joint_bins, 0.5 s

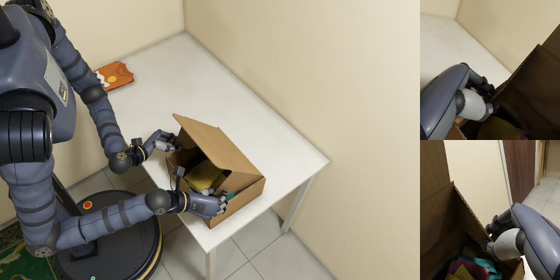R joints -17 15 3 115 8 -37 74, 509 -266 972, 59 53 -61, 67 -74 0, 1, tips 16 37 124, 21 55 125, 4 50 124, -13 61 121, -28 50 109. L joints 15 -2 -81 86 -56 -108 171, 426 -43 966, 90 -17 -41, -19 -98 0, 7, tips 15 -35 124, 22 -59 128, 4 -55 125, -12 -53 121, -27 -49 109. Torso joints 864. Base. Camera 347 -730 1933, 16 56 -81, 96 -27 0

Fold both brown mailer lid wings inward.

128 128 128 128 128 128 128 0 128 128 128 128 128 128 128 128 128 128 128 128 128 128 128 128 128 128 128 128 128 128 37 125 140 130 128 113 131 128 123 129 128 124 129 128 124 128 128 128 128 128
